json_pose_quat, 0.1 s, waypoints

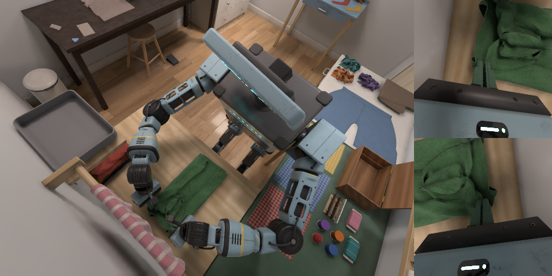R 628 -62 816, 17 39 -91, 98 6 21, 2. L 620 76 815, 22 -37 -90, -98 -9 -20, 3. Base. Camera 632 113 1709, -42 -24 -87, -70 71 14
{"right": {"position": [0.628, -0.062, 0.816], "rotation": [0.066, -0.653, -0.725, -0.207], "gripper": 0.002}, "left": {"position": [0.620, 0.076, 0.815], "rotation": [0.060, 0.705, -0.674, 0.214], "gripper": 0.003}, "base": [0.000, 0.000, 0.000]}

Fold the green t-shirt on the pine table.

{"right": {"position": [0.600, -0.063, 0.852], "rotation": [0.011, -0.634, -0.727, -0.264], "gripper": 0.000}, "left": {"position": [0.593, 0.075, 0.850], "rotation": [-0.002, 0.684, -0.677, 0.270], "gripper": 0.001}}
